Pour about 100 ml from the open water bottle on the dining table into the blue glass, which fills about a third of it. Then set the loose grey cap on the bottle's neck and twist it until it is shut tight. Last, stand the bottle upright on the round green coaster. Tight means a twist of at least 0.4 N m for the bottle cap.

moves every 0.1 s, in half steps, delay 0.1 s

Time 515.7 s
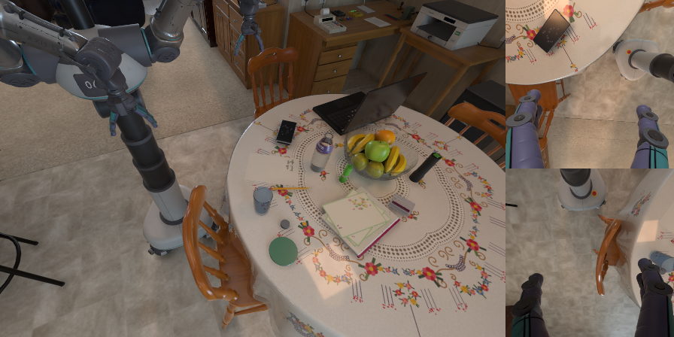C552 R430601358500600500592500539083t500450596i508549597m492549597e379537361 L502597455500600500408500461083t500550596i508451597m492451597e472535412

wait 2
L502502502504496501500
L507508506508490500500e500500502
L513512509515484497500e497496505
L518512510520480494500e497496504
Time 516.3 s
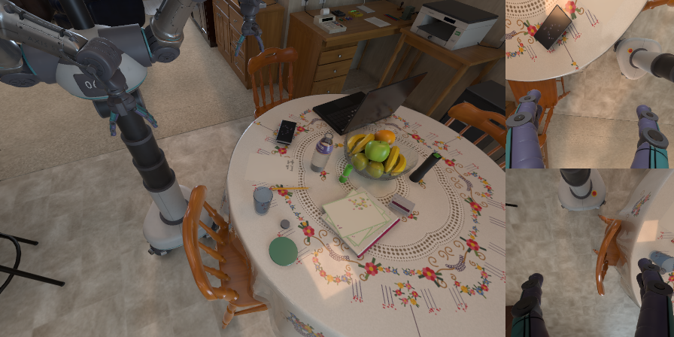C552 R431601358500600500592500539083t500450596i508549597m492549597e379537361 L503597456500600503409501458083t500550596i508451597m492451597e473535412

L527514510522476490500e499498504
L537516508524472482500e499498506
L549514502526470473500e499496506
L561510492522472464500e497496504
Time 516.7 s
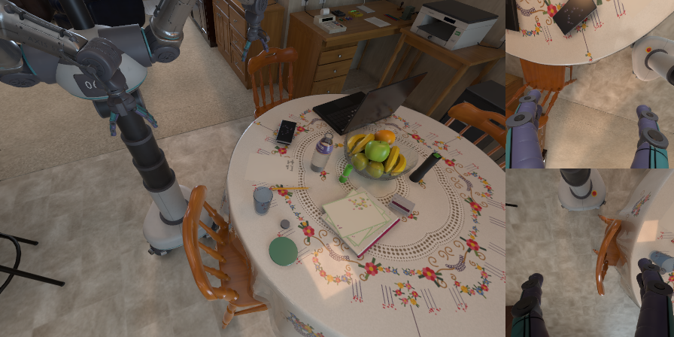C552 R431601358500600500592500539083t500450596i508549597m492549597e379537361 L509601458506598520419516444083t500550596i508451597m492451597e472534413

L571504480516472452500e497496505
L581498466506474442500e497496505
L585492446493480435500e497496505
L584484429482484431500e497496505
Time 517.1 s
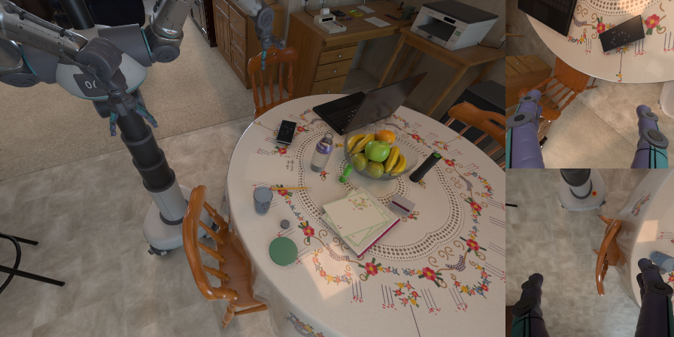C552 R431601358500600500592500539083t500450596i508549597m492549597e379537361 L525602454532588535444547432083t500550596i508451597m492451597e472534414

L581474415467490430500
L573464401457496432500
L561458394449500439500e495496505
L544454393443506448500e495496503
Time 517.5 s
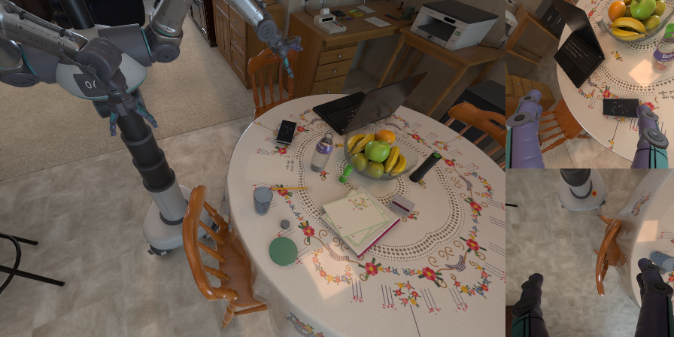C552 R431601358500600500592500539083t500450596i508549597m492549597e379537361 L544596435571567521476551417083t500550596i508451597m492451597e471533416

L529454398441510457500e495496505
L519454410444512466500e497496505
L509460424452512474500e497498504
L504468442463510482500e499498504
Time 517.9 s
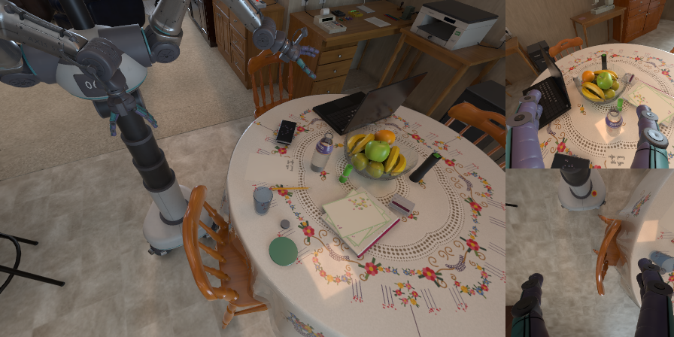C552 R431601358500600500592500539083t500450596i508549597m492549597e379537361 L551586412590543492483518403083t500550596i508451597m492451597e470532416

L499478463476508489500e499498504
L499488484487504493500e500500502
Le502500500
L500500500
